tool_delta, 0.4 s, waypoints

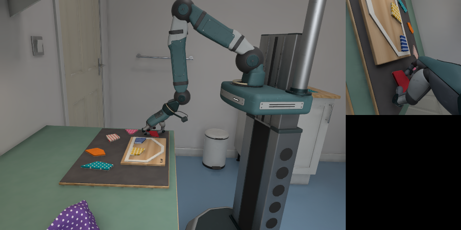R -76 424 1048, -15 92 37, -91 1 -40, 24, tips 17 20 107, 17 72 108, 6 45 63. Base. Camera 434, 1 29 96, 100 -5 0

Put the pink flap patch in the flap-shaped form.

R500500500500500500503t500497500i500502500m500500500
